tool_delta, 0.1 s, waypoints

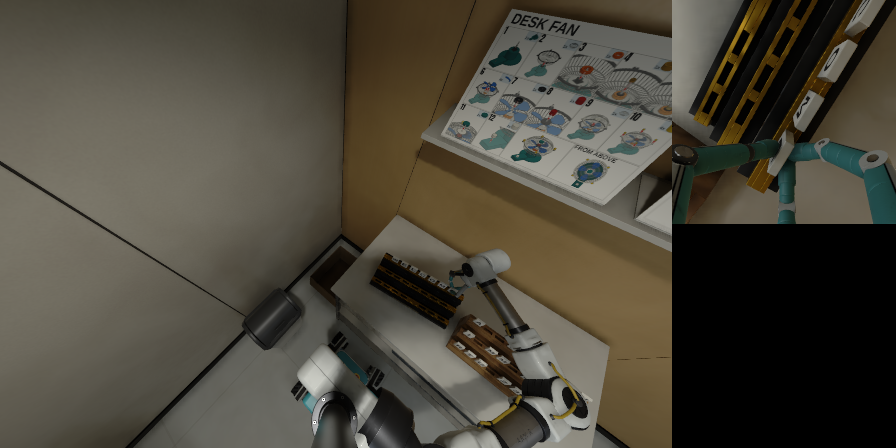R 515 989 311, -3 100 -1, 55 2 84, 3, tips 0 -11 198, 4 5 198, -4 5 197. Base. Camera 1126, 0 83 56, 100 0 0

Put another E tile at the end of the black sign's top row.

R500500499499500500503t500498500i501501500m499501500 B500500500
